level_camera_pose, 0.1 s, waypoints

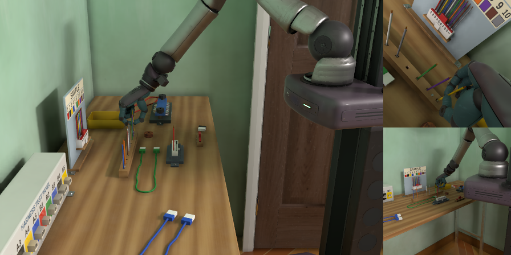R -193 500 1340, -1 100 0, -95 -1 -31, 0, tips 17 38 106, 19 51 108, 7 44 67, -10 40 60, -21 40 54. Base. Camera 548, 0 35 94, 100 -1 0
R452625585499600500405499469000t500500500i500500500m500500500r500500500l500500500 B500500500

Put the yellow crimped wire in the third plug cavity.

R452615585500600500405500469000t502512493i503487491m500501496r500501497l500501498
